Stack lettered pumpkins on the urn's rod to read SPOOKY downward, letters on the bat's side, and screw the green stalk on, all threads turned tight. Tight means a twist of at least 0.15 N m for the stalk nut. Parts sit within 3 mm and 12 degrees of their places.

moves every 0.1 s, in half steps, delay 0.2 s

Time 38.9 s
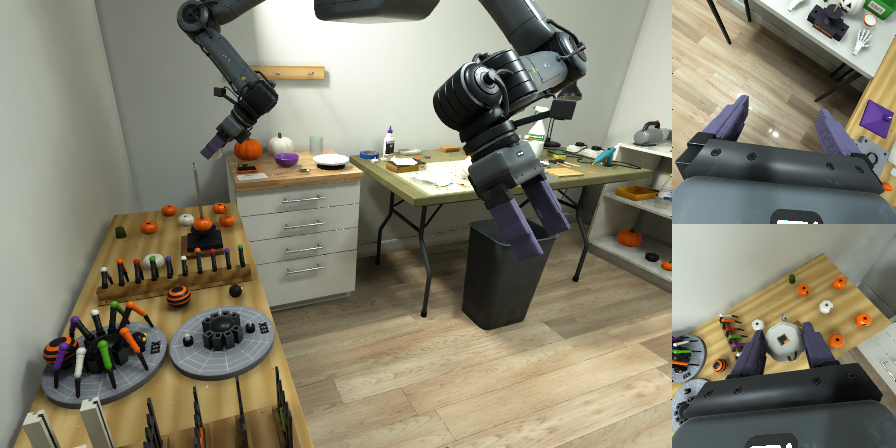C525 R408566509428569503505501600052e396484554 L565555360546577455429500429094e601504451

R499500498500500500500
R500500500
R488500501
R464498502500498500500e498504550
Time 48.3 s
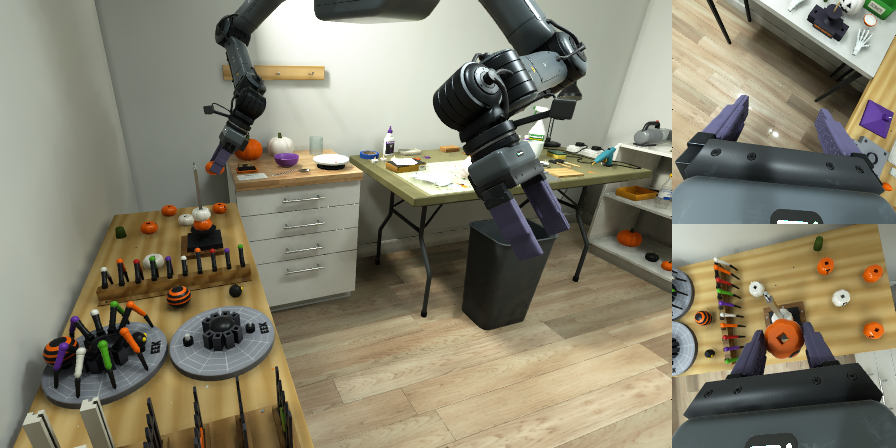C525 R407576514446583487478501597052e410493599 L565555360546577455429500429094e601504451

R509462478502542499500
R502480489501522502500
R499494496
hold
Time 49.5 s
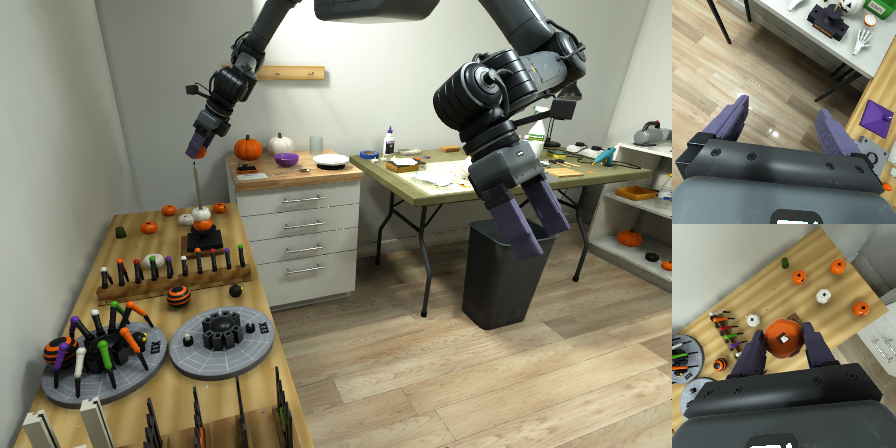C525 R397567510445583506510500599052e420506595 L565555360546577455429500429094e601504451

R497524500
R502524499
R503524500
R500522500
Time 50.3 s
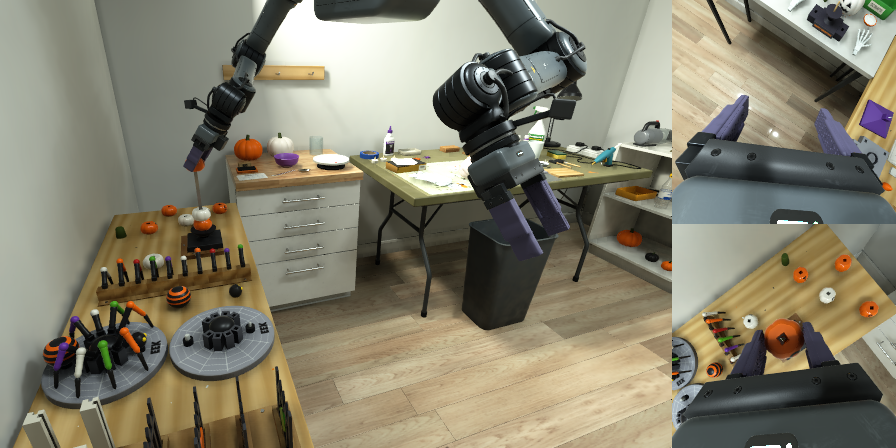C525 R395576510444583506510500599051e421507594 L565555360546577455429500429094e601504451

R503500500
R503504500
R503524500
R503548500
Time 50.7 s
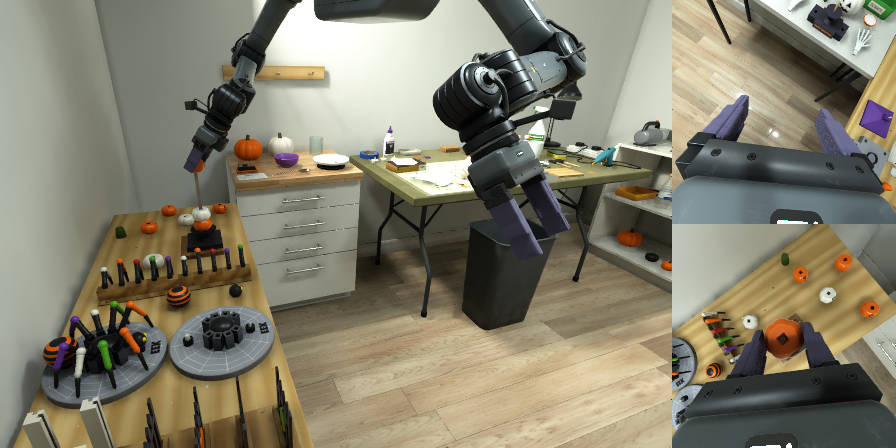C525 R395577510444583505510500599051e421507593 L565555360546577455429500429094e601504451

R501564502
R503572500
R501574502e519522478
R501570502
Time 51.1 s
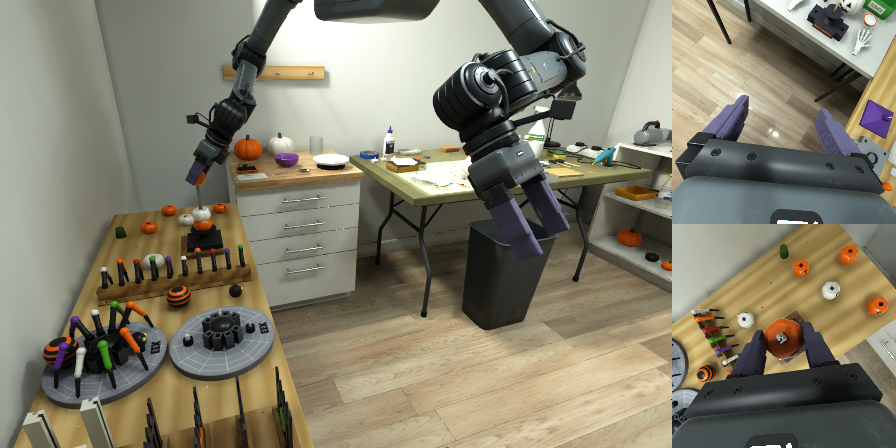C525 R395589510444583506510500599052e423509590 L565555360546577455430500429094e601504451

R501556502
R501542502
R501532502
R501522502500500500522
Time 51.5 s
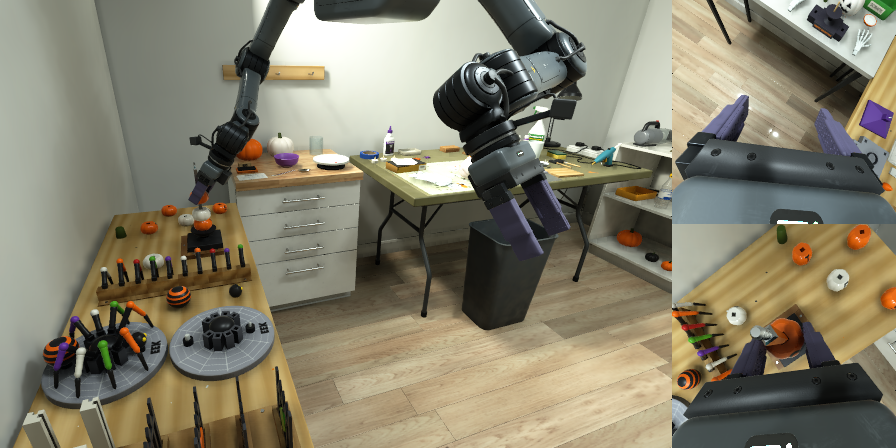C525 R395601510444583505510500599052e426513586 L565555360546577455429500429094e601505451

R501512502
hold
hold
hold
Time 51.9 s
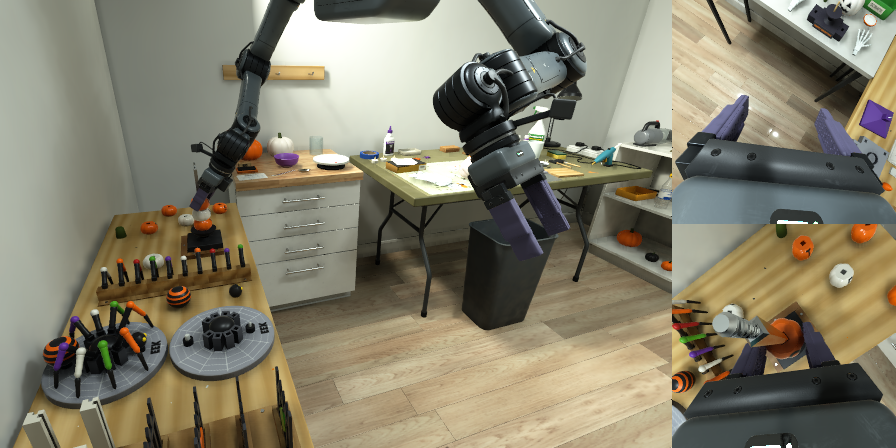C525 R395605510444583505510501599052e427514584 L565555360546577455429500429094e601505451

hold
hold
hold
R523488497
R545478496
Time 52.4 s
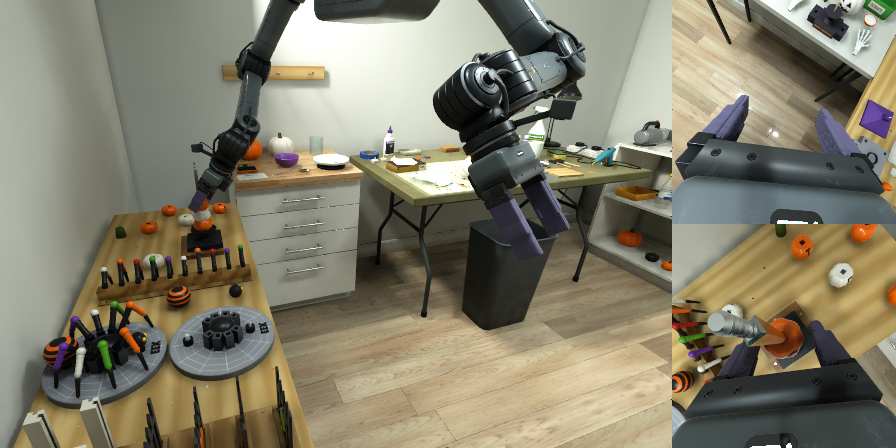C525 R395605510444583505510500599074e427514584 L565555360546577455429500429094e601505451

R555474496
R554472502
R543474520
R527480542
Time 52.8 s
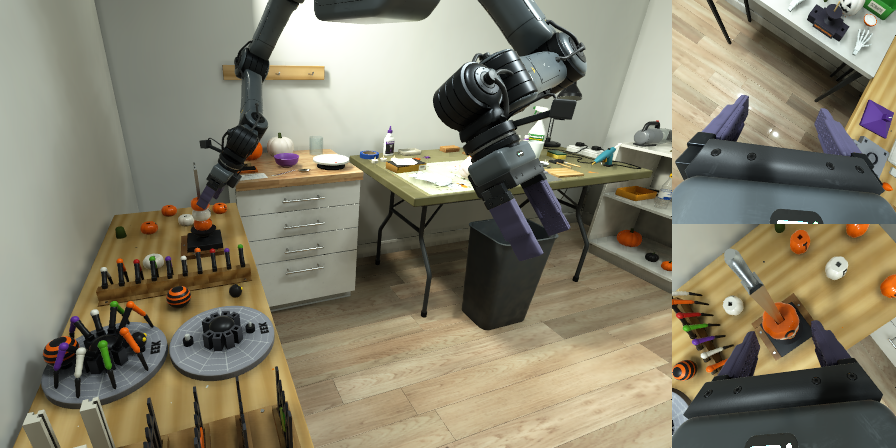C525 R403601510444583505510501599074e425513584 L565555361546577455430500429094e601505451

R508486567501500502500
R491490584501498502500
R477498593501498502500
R470506596501498502500
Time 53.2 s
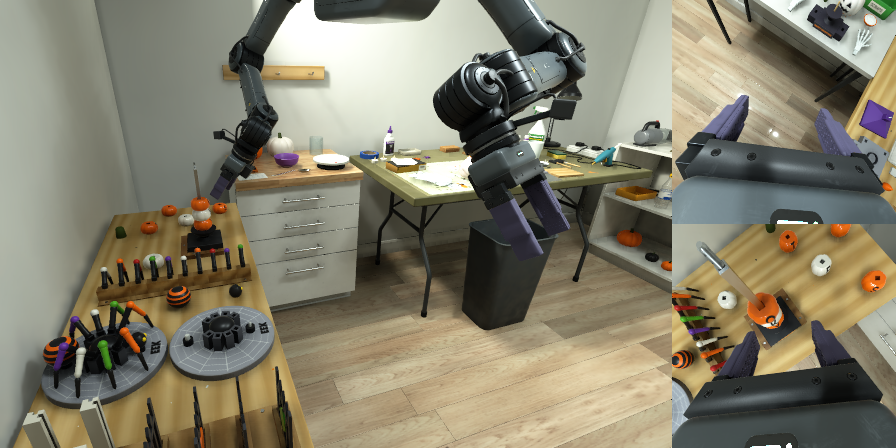C525 R410597518444582505510500599074e420507589 L565555360546577455430500429094e601505452

R463512593500500503500
R458520590500500503500
R453528583500500503500
R450534580501500504500
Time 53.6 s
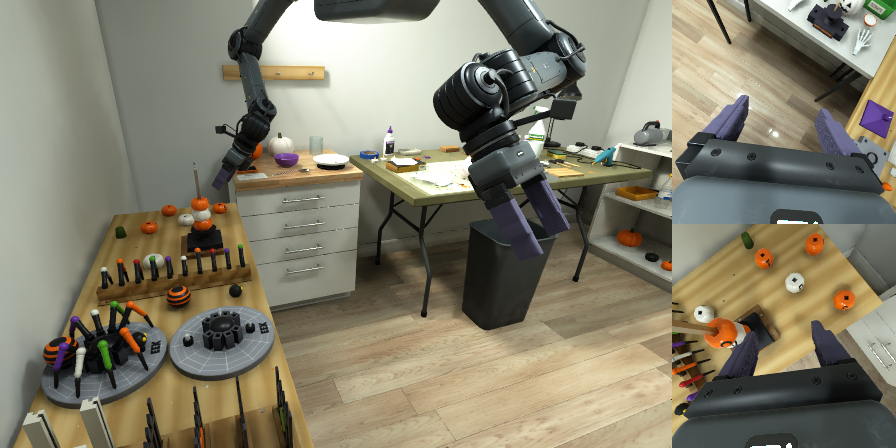C525 R402598541442581505509500600074e417496606 L565555361546577455429500429094e601505452

R449540579
R450544576501502502500
R451546575500502503500
R454548575500502503500
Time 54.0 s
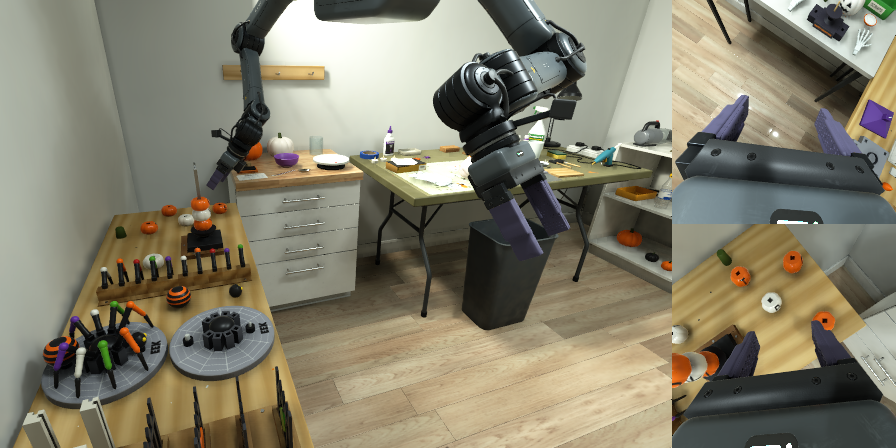C525 R392605557440580505509500600074e418493611 L565555360546577455429500429094e601505452

R455548577500502503500
R456548574501502504500
R459550571
R462548569501502502500
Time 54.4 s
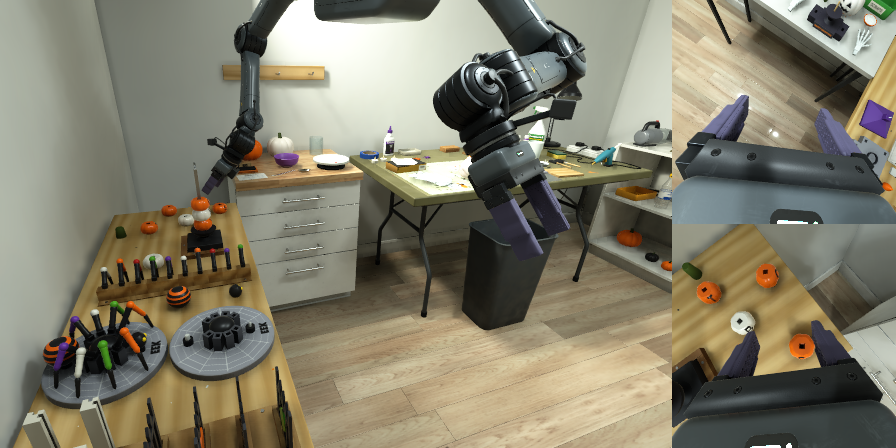C525 R380617576438578506511501599074e421495612 L565555361546577455429500429094e601505452

R468538557501502502500
R479528541501502502500
R489514521
hold
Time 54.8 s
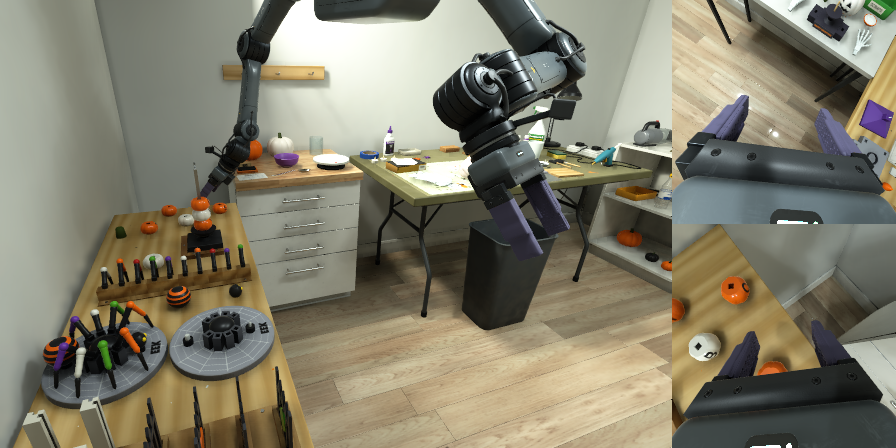C525 R373626589437577507512500599074e423499610 L565555361546577455429500429094e601505451

R500500500
hold
hold
hold
R483486488499482498500
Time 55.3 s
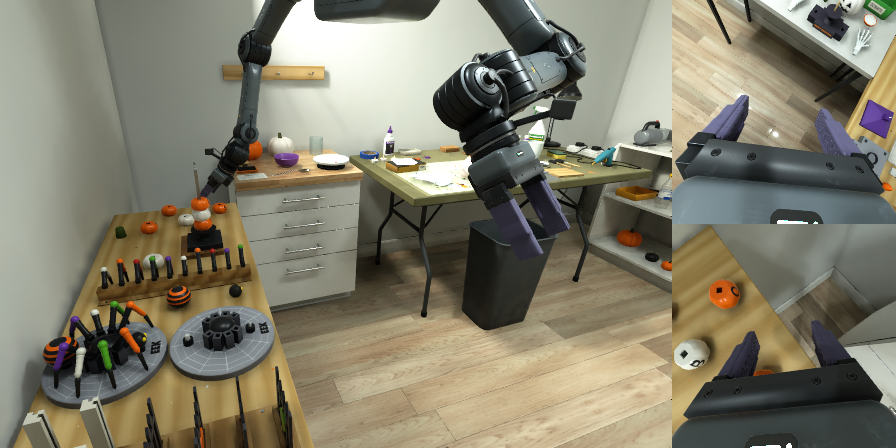C525 R372628592437577508512500599074e424500609 L565555360546577455429500429094e601505451

R466472475499460496500
R450460470501446494500
R447456463501438494500
R447454460501434494500
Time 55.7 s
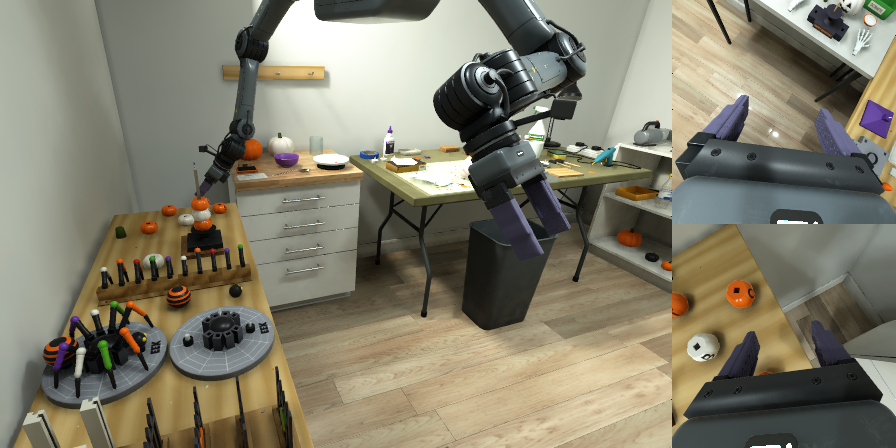C525 R365622587439579492487500599074e419494611 L565555361546577455429500429094e601505452

R448454462501432494500
R448454464502434493500
R452456466504438495500
R461464472502448496500
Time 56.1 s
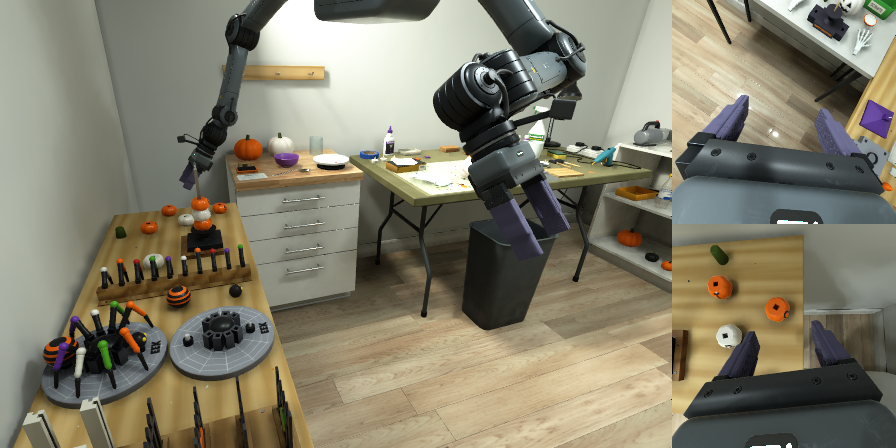C525 R354612579454581465440500580074e412485612 L565555361546577455429500429094e601505452

R475476481502462496500
R487488490502482499500
hold
hold
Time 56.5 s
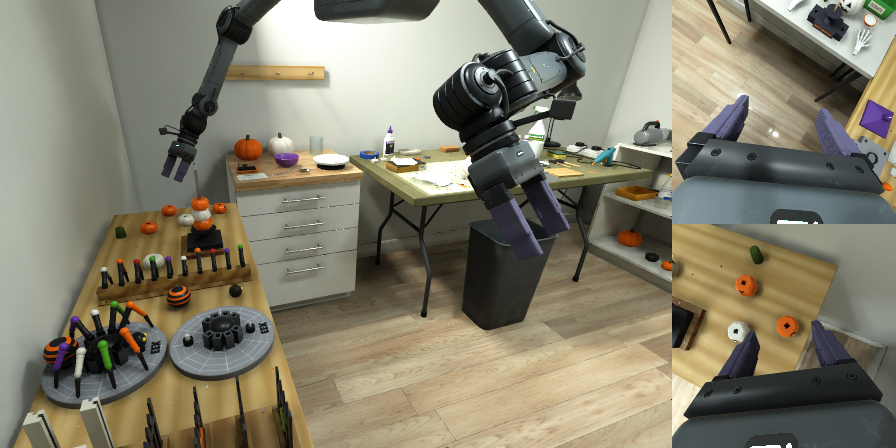C525 R347606574467583455420500560074e408481609 L565555360546577455429500429094e601505451

hold
hold
R500510500e499510498 L500510500e501510502
R500526500e499526498 L500526500e501526502
R502540499e500540497 L500540500e500538500
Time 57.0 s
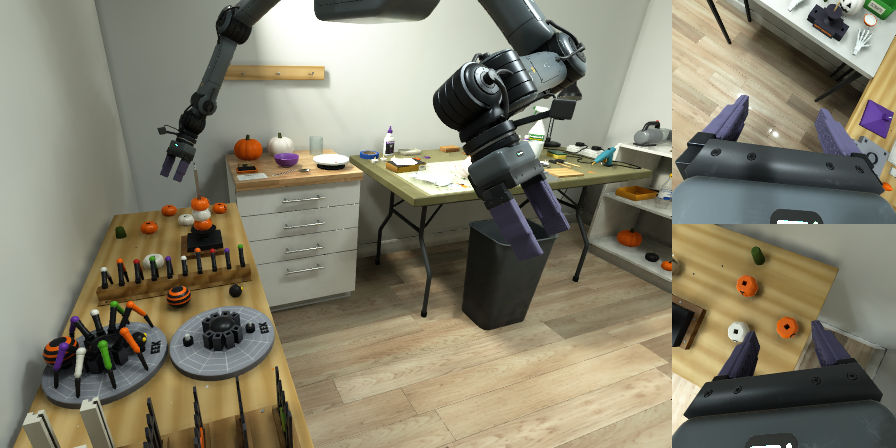C525 R347607574467583455420500560074e408482609 L565556360546577455430500429094e601505451

R500548500e502550493 L500548500e500538497
R500548500e502550493 L500548500e503536498
R500542500e502542499 L500542500e503538500
R500536503e500538503 L500538500e500542503
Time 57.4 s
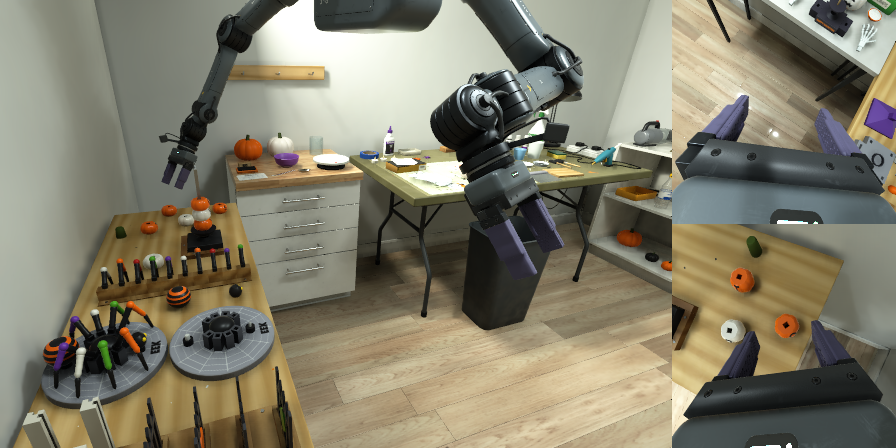C525 R347615574467583455420500560074e408490608 L565564361546577455429500429094e601511451

R498526501e499528508 L500528500e498544507
R500512500e498514507 L500514500e496530505
R500502500
hold
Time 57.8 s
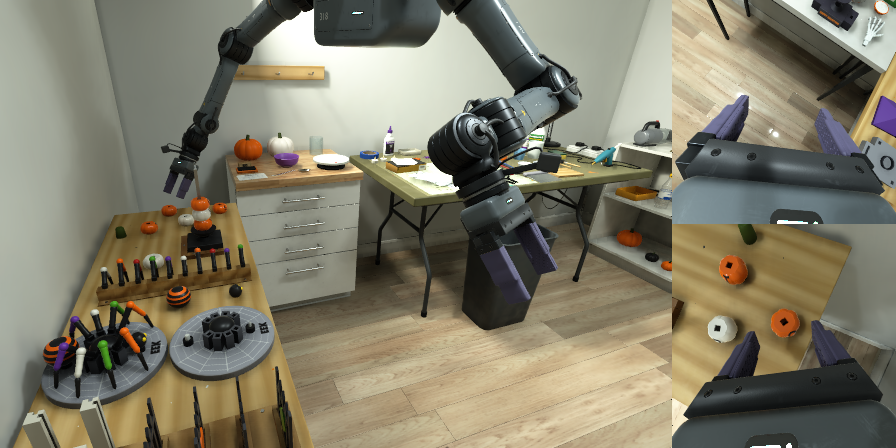C525 R347623574467583455420500560074e408498609 L565572360546577455429500429094e601520451

L500500500
hold
R499504498
R493522490500498500500
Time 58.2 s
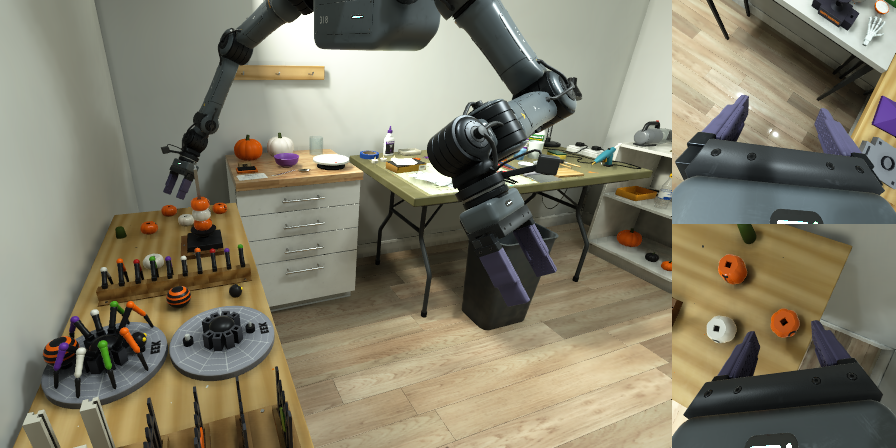C525 R347623574466583455420500560074e408498609 L565572360546577455429500429094e600521451

R488540481
R486548478
R485546481
R488536484500500500500
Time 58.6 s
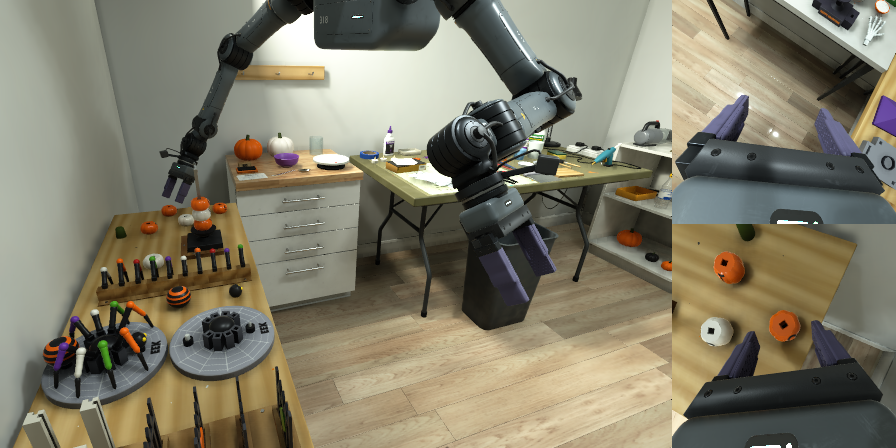C525 R346629571467583455419500559074e409507601 L565572360546577455430500429094e600521451

R490528487500500500474
R494518492
R498508497
hold
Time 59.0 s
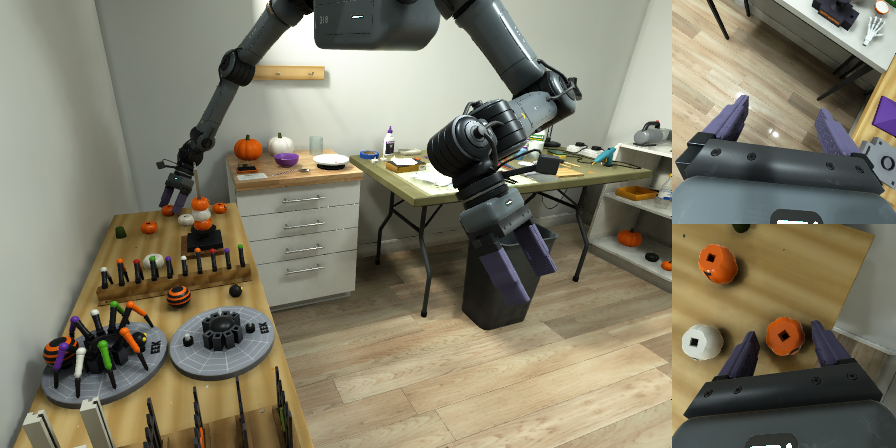C525 R343637568467583454419500559074e412517591 L565572361546577455429500429094e600521451

hold
hold
hold
hold
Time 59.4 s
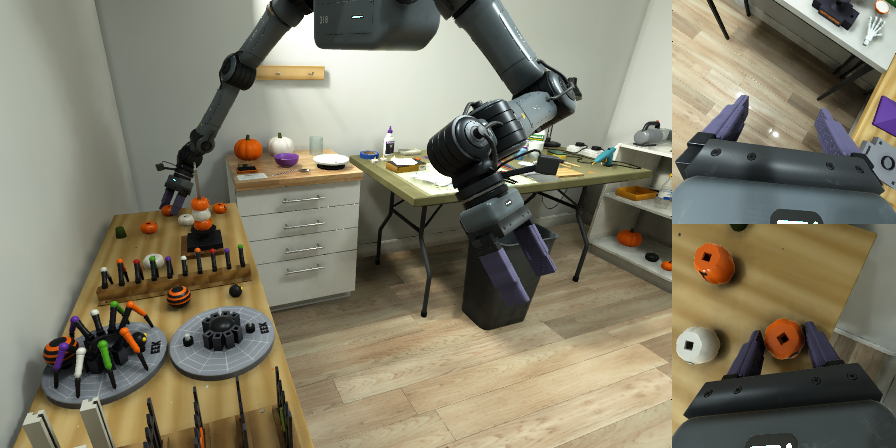C525 R343637568467583455419500559052e413517591 L565572361546577455429500429094e600521451

R500502500500500500495
hold
hold
R503476498
R506450495
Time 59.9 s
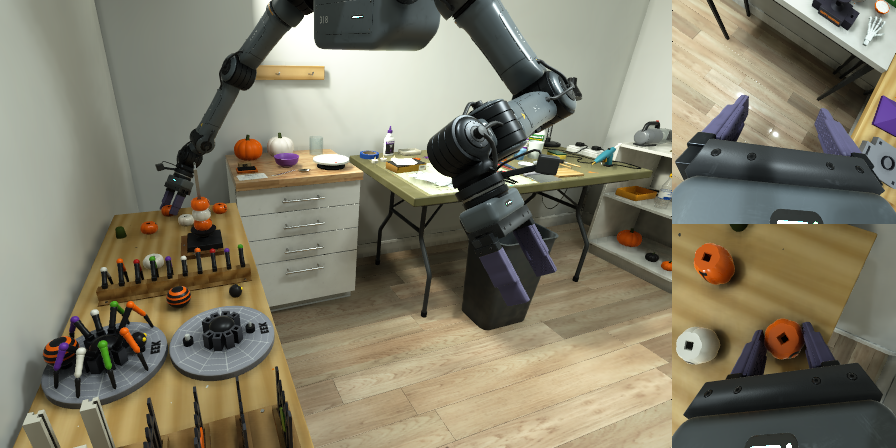C525 R343637568467583455419500559051e413517591 L565572361546577455429500429094e600521451

R511430492500504500500
R530428477499506498500
R546428465499508498500
R556428458500510500500
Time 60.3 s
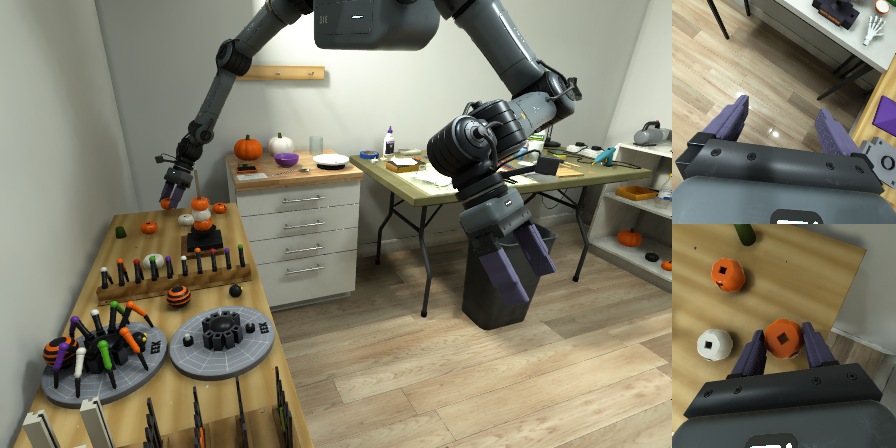C525 R344628567466583455420500560051e407504602 L565572361546577455429500429094e600522452

R565430450500512500500
R570436447499514498500
R572440446497518500500
R573442447497522500500
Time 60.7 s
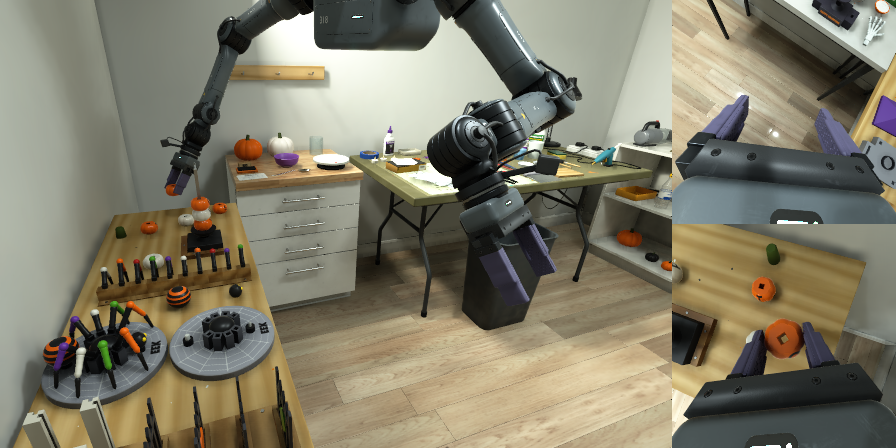C525 R356612558463583459425499567051e407488615 L565572361546577455429500429094e600522452

R577444449499524498500
R577446452500526500500
R577446452500530500500
R578448454500532500500
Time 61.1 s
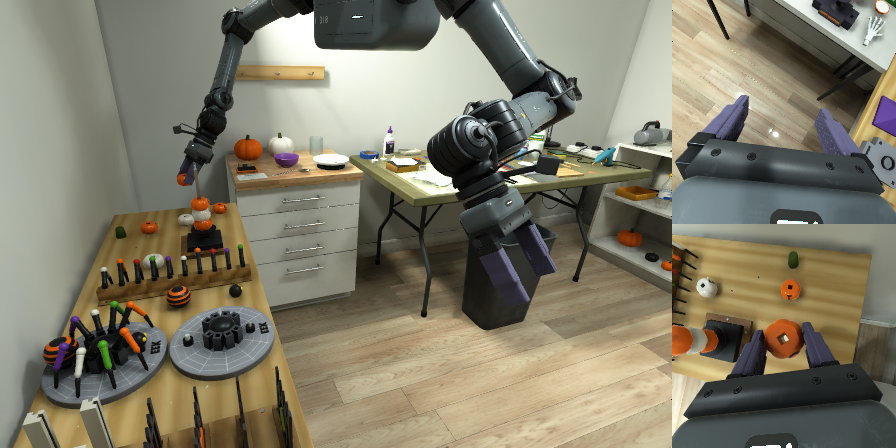C525 R375597546456583466439500579051e409481621 L565572361546577455430500429094e600521451

R575448450500534500500
R572448446500536500500e482532463
R560456450502530499500e483540458
R535470463500520500500e497540470
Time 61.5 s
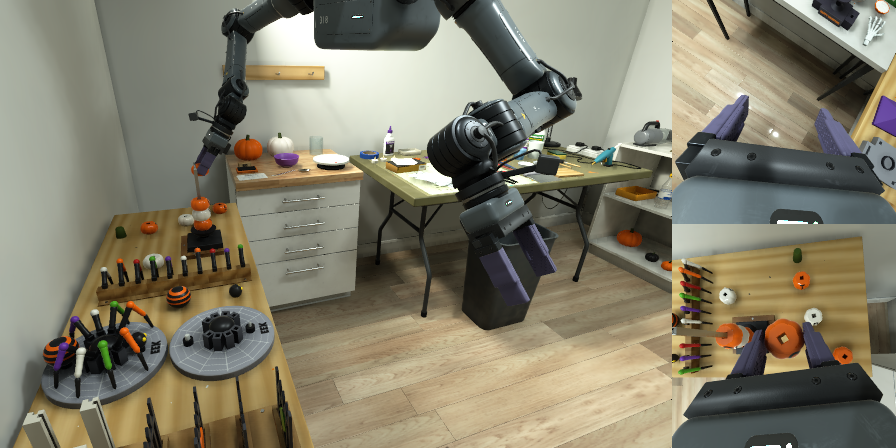C525 R392585535449583478461501592051e407486617 L565572361546577455429500429094e600521451

R519484478500514500500e508542484
R514488482500510500500e522550489
R515486476500508500500e538570491
R514486479500510500500e558590494
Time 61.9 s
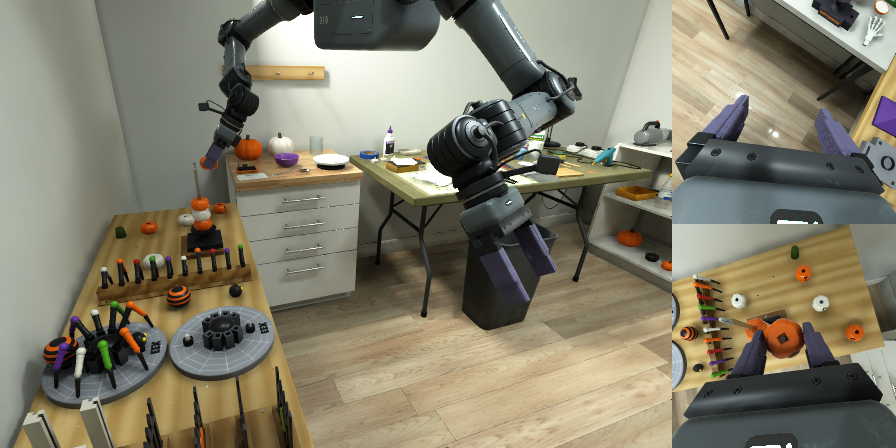C525 R399579528446583485474501597051e407492613 L565572361546577455430500429094e600522452

R514486479501510502500e577598492
R513484480501512502500e596600490
R517476469501518502500e616608474
R522468456501524502500e605598450
